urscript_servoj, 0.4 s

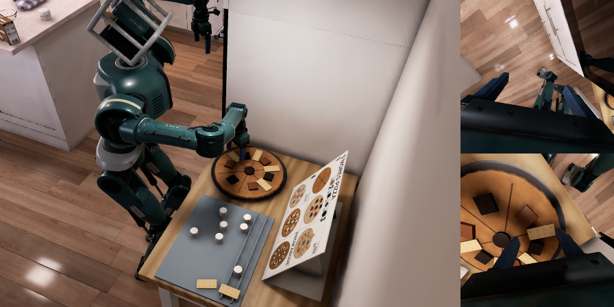R joints 97 18 -110 101 -86 71 37, 415 -31 61, 0 1 -100, -68 73 0, 73. L joints 47 131 -36 127 122 -87 40, 221 444 264, 1 0 -100, 52 -85 0, 110. Torso joints 408. Base. Camera 459 -1181 1176, -4 71 -70, 100 8 3
servoj([1.7001, 0.3219, -1.9248, 1.7583, -1.5031, 1.2351, 0.6517]) # right
rq_move(85) # right
servoj([0.8118, 2.2864, -0.6352, 2.2220, 2.1226, -1.5102, 0.7000]) # left
rq_move(0) # left
set_torso([0.408])
set_base([0.000, 0.000, 0.0000])

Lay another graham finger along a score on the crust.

servoj([1.7493, 0.5898, -1.9861, 1.8887, -1.5196, 1.2265, 0.4248]) # right
servoj([0.8116, 2.2871, -0.6318, 2.2215, 2.1246, -1.5124, 0.7005]) # left
set_base([0.000, 0.000, -0.0001])
